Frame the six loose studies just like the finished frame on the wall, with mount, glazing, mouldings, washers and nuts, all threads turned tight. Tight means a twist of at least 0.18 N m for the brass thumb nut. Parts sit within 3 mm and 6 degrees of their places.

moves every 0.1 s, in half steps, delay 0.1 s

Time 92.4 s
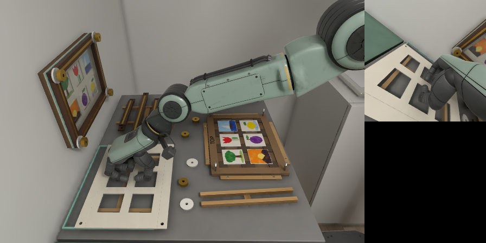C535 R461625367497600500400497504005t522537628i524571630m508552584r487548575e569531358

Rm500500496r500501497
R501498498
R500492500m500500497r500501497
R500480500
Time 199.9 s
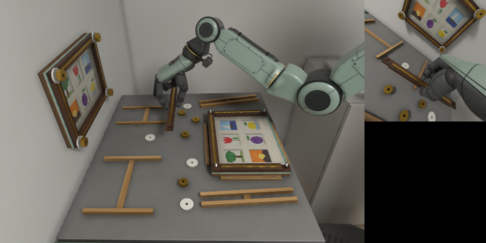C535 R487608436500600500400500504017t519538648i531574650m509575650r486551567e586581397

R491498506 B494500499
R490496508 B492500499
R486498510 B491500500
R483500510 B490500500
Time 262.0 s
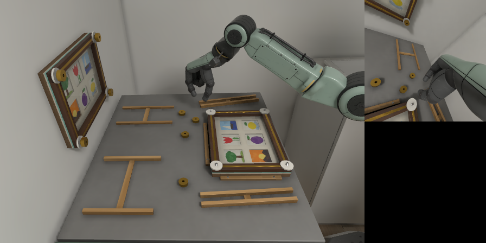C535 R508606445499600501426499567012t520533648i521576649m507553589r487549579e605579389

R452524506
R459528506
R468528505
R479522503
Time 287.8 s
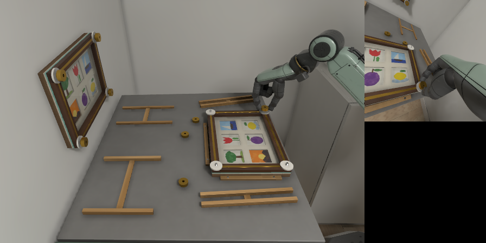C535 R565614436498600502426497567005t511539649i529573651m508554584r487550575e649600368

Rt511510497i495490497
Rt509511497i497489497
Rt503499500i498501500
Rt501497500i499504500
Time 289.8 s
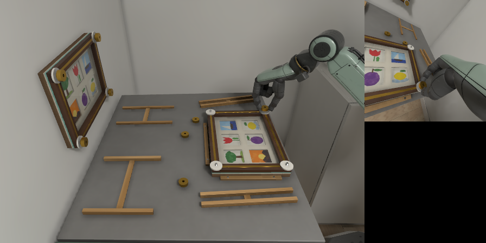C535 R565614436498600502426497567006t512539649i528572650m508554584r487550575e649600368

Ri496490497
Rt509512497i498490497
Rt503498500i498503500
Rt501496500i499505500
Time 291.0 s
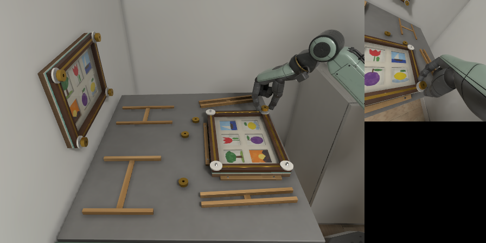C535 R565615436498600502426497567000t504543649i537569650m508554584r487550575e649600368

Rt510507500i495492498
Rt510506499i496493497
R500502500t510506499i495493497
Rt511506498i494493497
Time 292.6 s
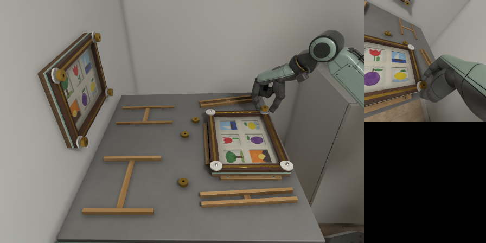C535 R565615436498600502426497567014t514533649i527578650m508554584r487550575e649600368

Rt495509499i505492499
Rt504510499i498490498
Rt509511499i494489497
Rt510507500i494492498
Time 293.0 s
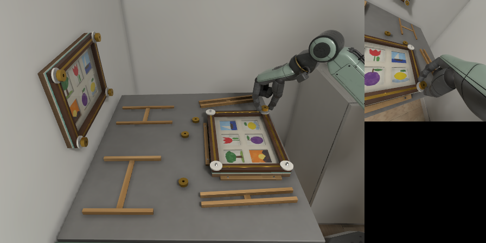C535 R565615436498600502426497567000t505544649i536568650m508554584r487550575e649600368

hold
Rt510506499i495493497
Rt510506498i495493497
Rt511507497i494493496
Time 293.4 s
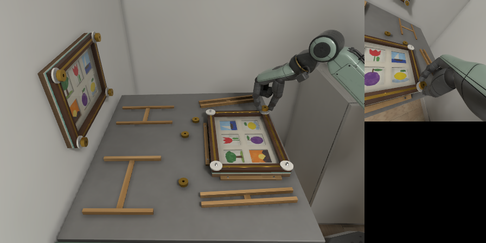C535 R565615436498600502426497567001t508542649i533570650m508554584r487550575e649600368

Rt511508497i494493496
Rt511509497i494492496
Rt511510497i495491497
Rt510511497i496490497
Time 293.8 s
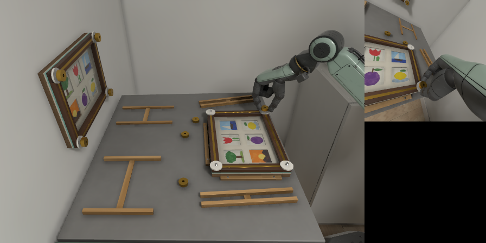C535 R566615436498600502426497567007t513538649i526573650m508554584r487550575e649600368

Rt504499500i497501500
Rt502497500i499503500
Rt501496500i500505500
Rt498497500i502504500
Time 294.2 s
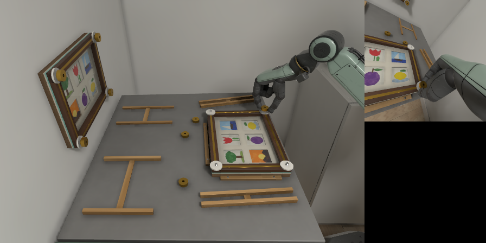C535 R566615436498600502426497567011t519535649i521576650m508554584r487550575e649600368

Rt492500500i508501500
Rt486505500i513496500
Rt486508500i514492500
Rt492509500i508492500
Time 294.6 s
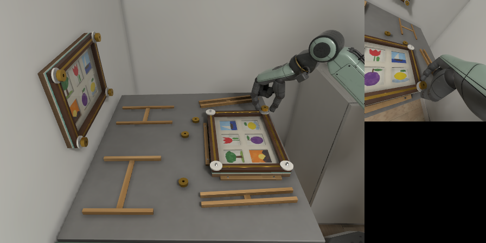C535 R565615436498600502426497567011t508535649i532577650m508554584r487550575e649600368

Rt500509499i500491499
Rt507511499i495489498
Rt509511498i494489497
Rt510506500i495493498
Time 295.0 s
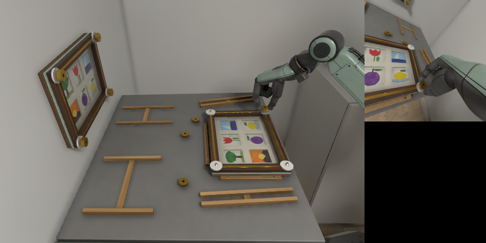C535 R565615436498600502426497567000t505544649i535568650m508554584r487550575e649600368

Rt510505499
Rt511505499i495494497
Rt511506498i494494496
Rt512507497i494493496
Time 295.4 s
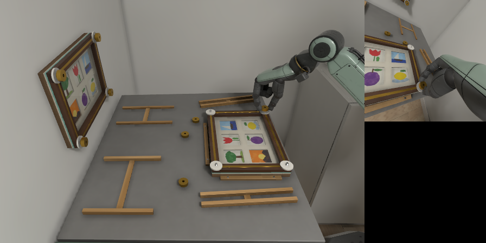C535 R565615436498600502426497567002t508541649i532570650m508554584r487550575e649600368

Rt513508497i494492496
Rt512509497i494491497
Rt511511497
Rt510512497i498490497
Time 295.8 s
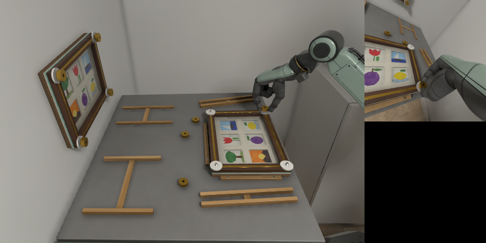C535 R566615436498600502426497567008t515537649i524574650m508554584r487550575e649600368

Rt504499500i498502500
Rt502496500i499505500
Rt500496500i500504500
Rt495499500i506502500
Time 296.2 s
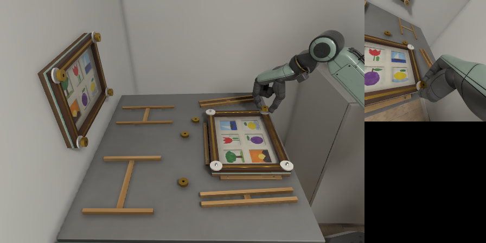C535 R566615436498600502426497567013t519533649i521578650m508554584r487550575e649600368

Rt488503500i512498500
Rt485507500i514494500
Rt489509500i510492500
Rt497509499i503492499
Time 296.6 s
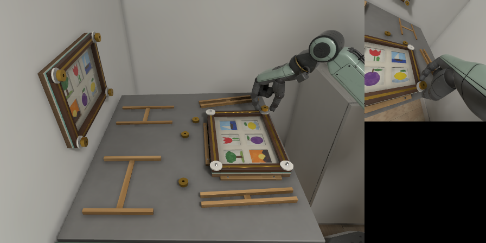C535 R565615436498600502426497567009t505537649i535575650m508554584r487550575e649600368

Rt505510499i497490498
Rt509511499i494489497
Rt510507500i495492498
Rt510506499
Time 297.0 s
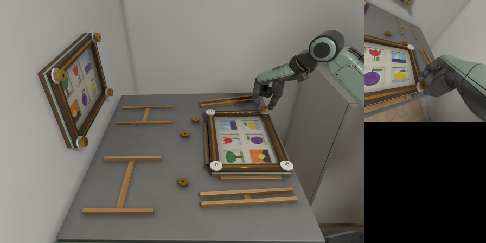C535 R565615436498600502426497567000t505544649i535569650m508554584r487550575e649600368

Rt511506499i495493497
Rt511506498i494492496
Rt511507498i493492496
Rt511508497i493492496
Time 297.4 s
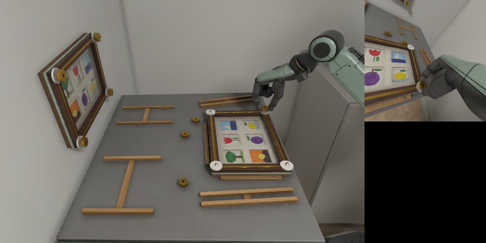C535 R565615436498600502426497567004t510540649i531572650m508554584r487550575e649600368

Rt511509497i494491497
Rt511511497i496490497
Ri498490497
Rt503499500i498501500
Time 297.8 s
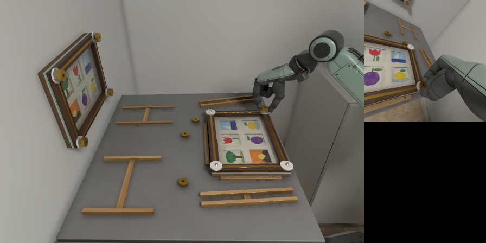C535 R566615436498600502426497567008t518537649i523574650m508554584r487550575e649600368

Rt502496500i499504500
Rt501495500i500505500
R500500500t497497499i503503499
Rt490501500i509500500
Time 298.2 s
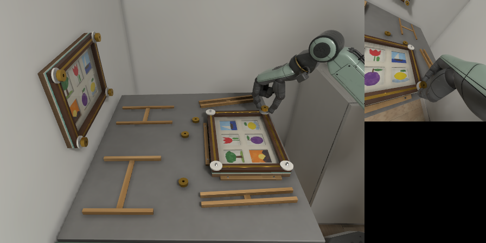C535 R565615436498600502426497567013t520533649i521578650m508554584r487550575e649600368

Rt485506500i513495500
Rt486509500i513492500
Rt493509499i506492499
Rt502510499i499491498
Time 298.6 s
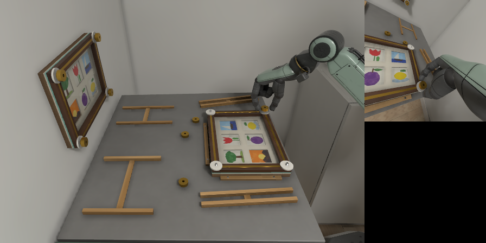C535 R566615436498600502426497567006t503539649i537573650m508554584r487550575e649600368

Rt508511499i494489498
Rt509510499i494490498
Rt510505500i496493498
Rt510505499i496493497
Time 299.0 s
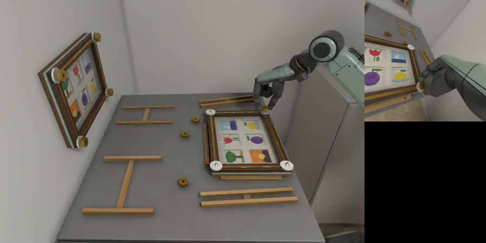C535 R565615436498600502426497567000t505544649i534568650m508554584r487550575e649600368

Rt511505499i495494497
Rt511506498i494493497
Rt512507498i494493497
Rt512508497i494492496
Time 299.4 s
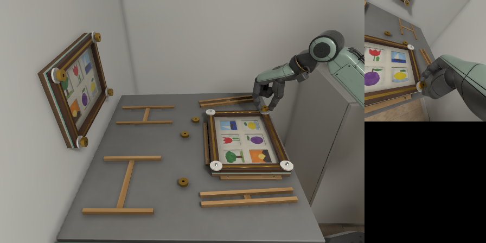C535 R566615436498600502426497567003t509541649i531571650m508554584r487550575e649600368

Rt512509497i494491496
Rt511511497i495490497
Ri498490497
Rt503498500i499503500
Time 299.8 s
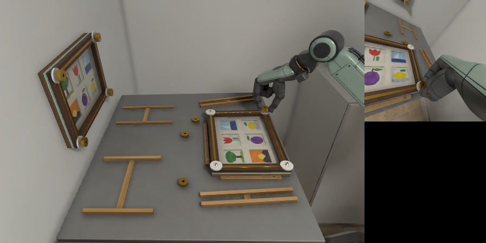C535 R566615436498600502426497567009t518536649i521574650m508554584r487550575e649600368

Rt502496500i500505500
Rt500496500i502504500
Rt494499500i507501500
R500500500t487504500i512497500
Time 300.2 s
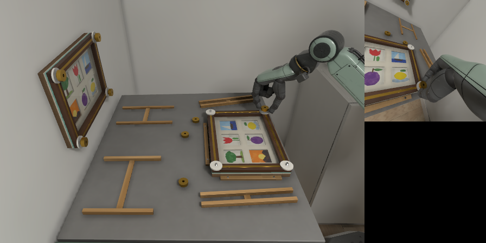C535 R566615436498600502426497567015t519533649i523579650m508554584r487550575e649600368

Rt485508500i514493500
Rt490509499i509492499
Rt499509499i502492499
Rt506510499i496490498
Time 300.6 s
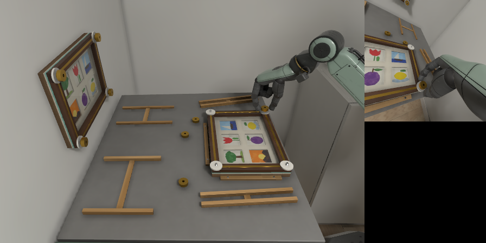C535 R565615436498600502426497567003t503541649i538571650m508554584r487550575e649600368

Rt509511499i494489497
Rt510507500i495492498
Ri495493497
Rt510506499i494493497
Rt511506498i494493497
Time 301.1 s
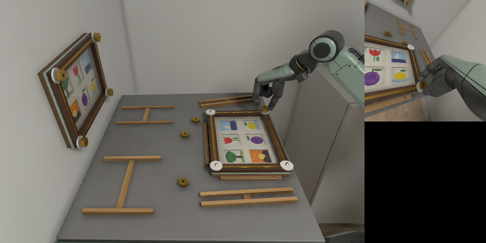C535 R566615436498600502426497567000t506543649i534569650m508554584r487550575e649600368

Rt513507498i494493497
Rt513508497i494492496
Rt513509497i494491496
Rt511510497i495490497
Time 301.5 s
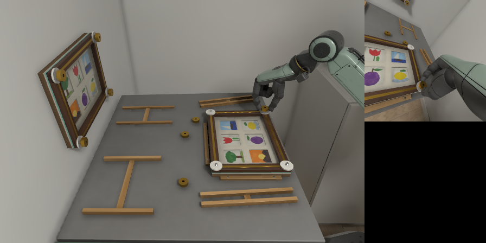C535 R565615436498600502426497567005t511539649i529573651m508554584r487550575e649600368

Ri497489497
Rt502499500i498501500
Rt500496500i499504500
Rt500496500i501504500
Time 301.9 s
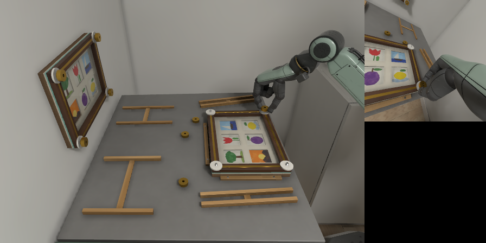C535 R566615436498600502426497567009t520536649i521575650m508554584r487550575e649600368

Rt496498500i505503500
Rt489501500i510499500
Rt485506500i514494500
Rt487508499i512492499
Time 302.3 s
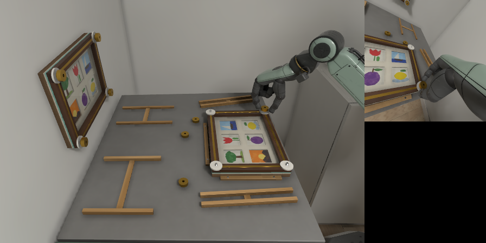C535 R566615436498600502426497567014t514533649i527579650m508554584r487550575e649600368

Rt495509499i505492499
Rt504510499i498491498
Rt509511499i494489497
Rt510507500i495492498
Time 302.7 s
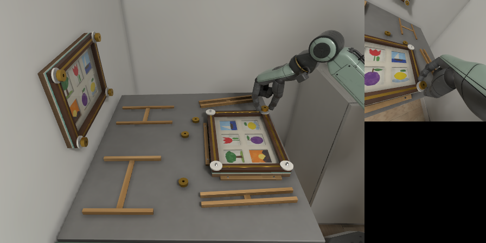C535 R566615436498600502426497567001t503542648i537570650m508554584r487550575e649600368

Ri495493498
Rt510506499i495494498
Rt510506498i494493497
Rt511506498i494493497
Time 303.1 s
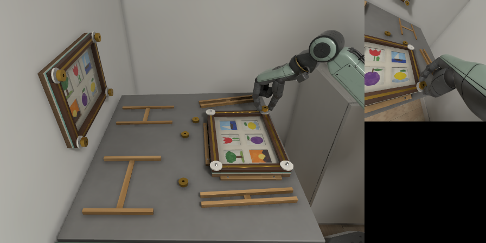C535 R566615436498600502426497567000t507543649i534569650m508554584r487550575e649600368

Rt512507497i494493496
Rt512509497i494492496
Rt511510497i495491497
Rt510511497i496490497
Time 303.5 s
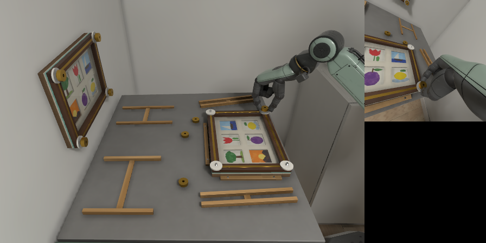C535 R566615436498600502426497567007t514538649i526573650m508554584r487550575e649600368

Rt504500500i497501500
Rt502497500i498503500
Rt501496500i500505500
Rt498497500i502503500
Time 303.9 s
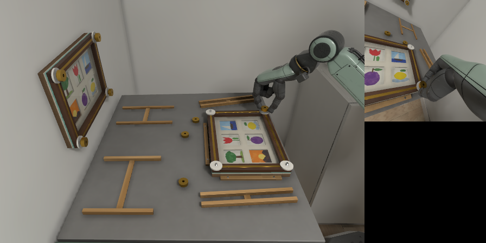C535 R566615436498600502426497567011t519535649i521576650m508554584r487550575e649600368

Rt492500500i509501500
Rt486505500i513496500
Rt486508500i514493500
Rt492509499i508492499
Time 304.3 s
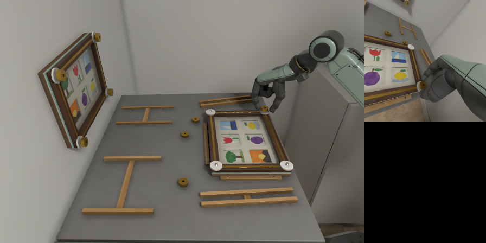C535 R566615436498600502426497567014t514533649i527578650m508554584r487550575e649600368

Rt500509499i500491499
Rt507511499i494489498
Rt509511499i493489497
Rt509506500i495493498
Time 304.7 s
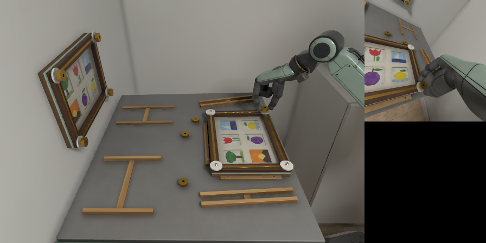C535 R566615436498600502426497567000t505544649i536568650m508554584r487550575e649600368

Rt510506499
Rt511506499i496493497
Rt512506498i495493496
R500502500t512507497i493493496
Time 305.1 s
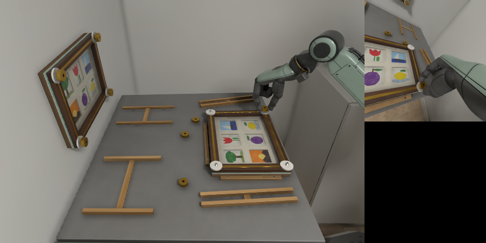C535 R565615436498600502426497567001t507542649i533570651m508554584r487550575e649600368

Rt513508497i493492496
Rt513509497i494491497
Rt512511497i496490497
hold
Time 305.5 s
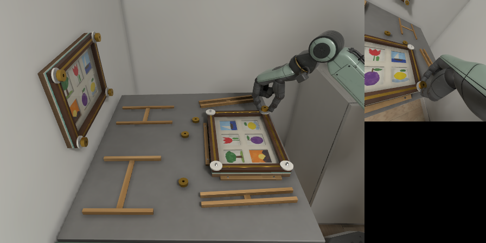C535 R566615436498600502426497567008t514537649i525574650m508554584r487550575e649600368

Rt503499500i498502500
Rt501496500i499504500
Rt500496500i501504500
Rt495498500i506502500
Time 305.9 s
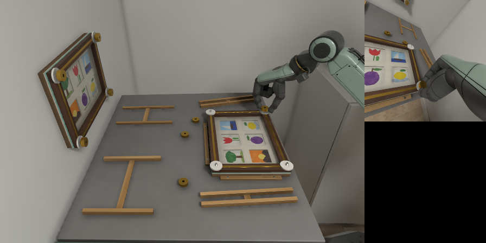C535 R566615436498600502426497567012t519535649i521577650m508554584r487550575e649600368

Rt488503500i512498500
Rt485507500i514494500
Rt489509500i510492500
Rt497509499i503492499
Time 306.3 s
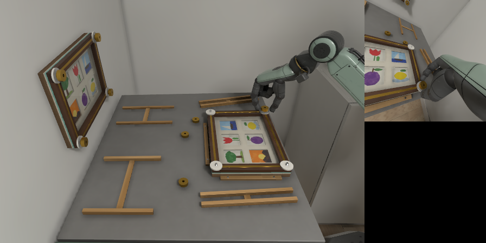C535 R565615436498600502426497567011t507535649i533576650m508554584r487550575e649600368

Rt505510499i497490498
Rt509511499i494489497
Rt510506500i495492498
Ri495493498
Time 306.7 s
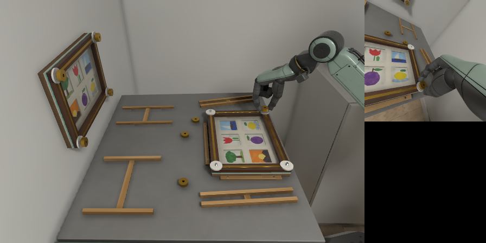C535 R565615436498600502426497567000t505544649i536568650m508554584r487550575e649600368

Rt510506499i495493497
Rt510507498i494493496
Rt511507497i494493496
Rt512508497i494492496
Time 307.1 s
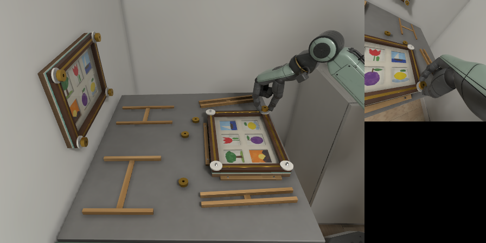C535 R565615436498600502426497567002t509541649i532571650m508554584r487550575e649600368

Rt511509497i494491497
Rt511510497i495491497
Ri497490497
Rt503499500i497501500
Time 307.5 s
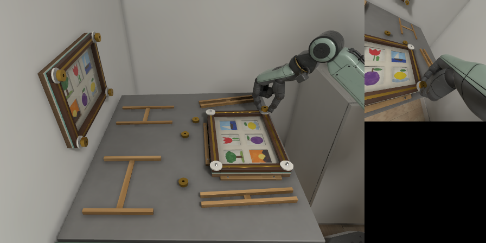C535 R566615436498600502426497567007t515537649i525574650m508554584r487550575e649600368

Rt502497500i499504500
Rt501496500i500505500
Rt497497500i503503500
Rt490500500i509500500
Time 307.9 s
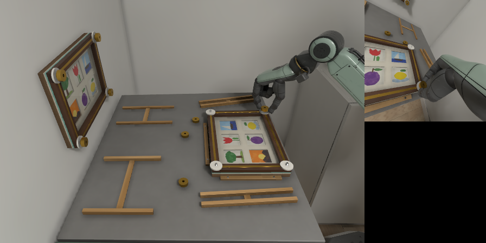C535 R565615436498600502426497567013t520534649i521578650m508554584r487550575e649600368

Rt486505500i514495500
Rt486509500i513492500
Rt493509499i506492499
Rt502510499i499491498
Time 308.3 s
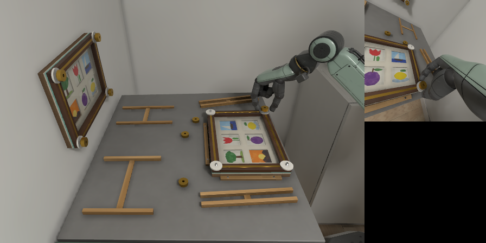C535 R565615436498600502426497567011t507535649i534576650m508554584r487550575e649600368

Rt508511499i494489498
Rt509510499i494490498
Rt510506500i496493498
Rt510505499i496494497
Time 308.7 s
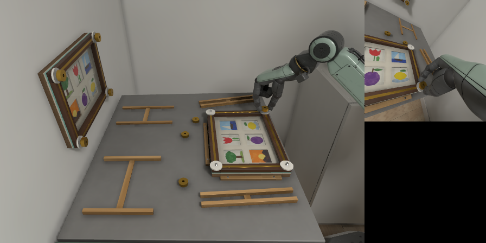C535 R565615436498600502426497567000t505544649i535568650m508554584r487550575e649600368

Rt511505499i495494497
Rt512506498i494494497
Rt512507498i493493497
Rt512508497i493492496
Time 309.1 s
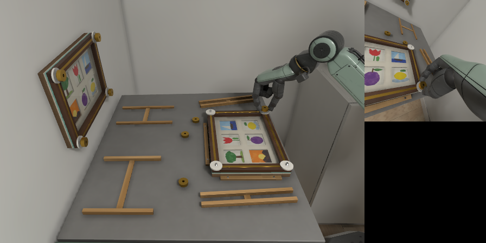C535 R565615436498600502426497567003t509541649i531571650m508554584r487550575e649600368

Rt512510497
Rt511511497i496490497
hold
Rt503498500i498503500
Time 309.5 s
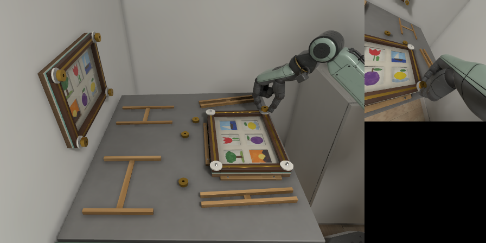C535 R566615436498600502426497567009t516536649i523574650m508554584r487550575e649600368

Rt501496499i500505499
Rt499496499i502504499
Rt494499499i507502500
Rt487504500i512497500
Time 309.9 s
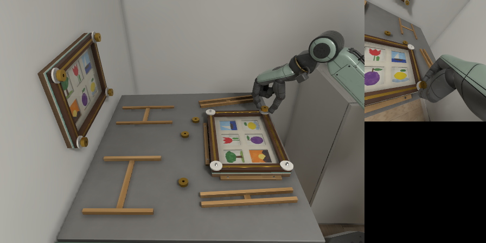C535 R565615436498600502426497567014t519533648i521578649m508554584r487550575e649600368

Rt485508500i514493500
Rt490509500i509492500
Rt499509500i502492500
Rt507510499i496490498
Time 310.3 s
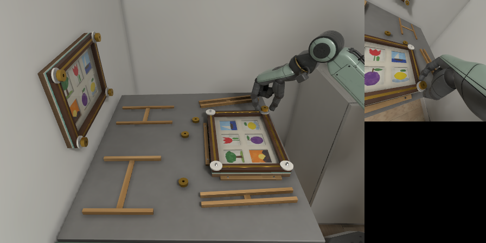C535 R565615436498600502426497567005t503539649i537573650m508554584r487550575e649600368

Rt510511499i494488497
Rt510507500i495492498
Rt510506500
Rt511506499i495493497
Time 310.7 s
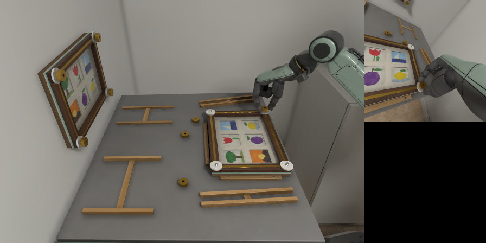C535 R565615436498600502426497567000t505544649i535569650m508554584r487550575e649600368

Rt512506498i494493496
Rt512507498i493492496
Rt512508497i493492496
Rt511509497i494491497
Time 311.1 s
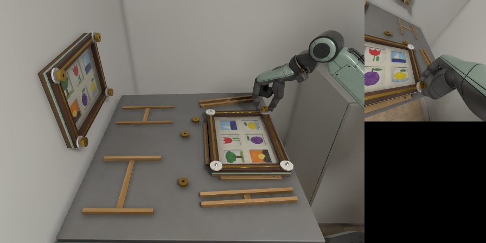C535 R566615436498600502426497567005t511539649i530572650m508554584r487550575e649600368

Rt510510497i495490497
Rt508511497
Rt503499500i498501500
Rt501496500i499504500
